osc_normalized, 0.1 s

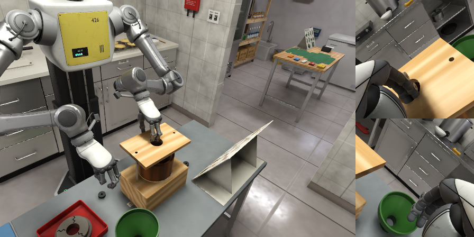R 619 -244 264, 0 0 -100, 98 18 0, 37, tips 14 24 134, 26 77 135, 7 78 135, -11 44 71. L 548 -4 284, -1 0 -100, -100 0 1, 48, tips 13 -19 134, 26 -83 135, 7 -83 135, -11 -47 60. Base. Camera 1096 -489 865, -53 64 -56, 72 68 10

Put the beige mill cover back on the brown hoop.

[0.001, 0.002, 0.000, 0.000, 0.000, 0.000, 0.27, 0.000, 0.000, 0.000, 0.000, 0.000, 0.000, 0.000, 0.000, 0.000, 0.000, 0.000, 0.000, 0.000, 0.000, -0.005, 0.000, 0.000, 0.000, 0.36, 0.000, 0.000, 0.000, 0.000, 0.000, 0.000, 0.000, 0.000, 0.000, 0.000, 0.000, 0.000, 0.000, 0.000, 0.000]
